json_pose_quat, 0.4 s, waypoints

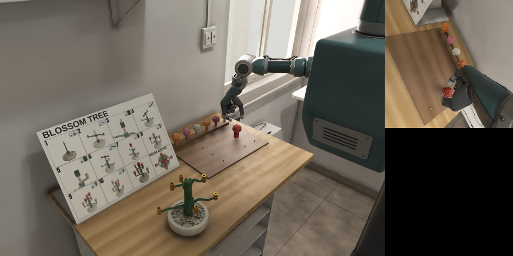R 543 -278 127, -36 -19 -91, 81 41 -41, 20, tips 15 22 124, 15 72 125, 6 43 74, -10 40 66, -22 39 59. Camera -97 619 703, 61 -61 -50, -70 -71 1
{"arm": {"position": [0.543, -0.278, 0.127], "rotation": [0.106, -0.512, -0.833, 0.181], "gripper": 0.020, "thumb": [0.015, 0.022, 0.124], "index": [0.015, 0.072, 0.125], "middle": [0.006, 0.043, 0.074], "ring": [-0.010, 0.040, 0.066], "little": [-0.022, 0.039, 0.059]}}

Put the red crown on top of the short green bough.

{"arm": {"position": [0.558, -0.314, 0.123], "rotation": [0.089, -0.495, -0.837, 0.217], "thumb": [0.015, 0.023, 0.124], "index": [0.015, 0.071, 0.125], "middle": [0.007, 0.043, 0.073]}}
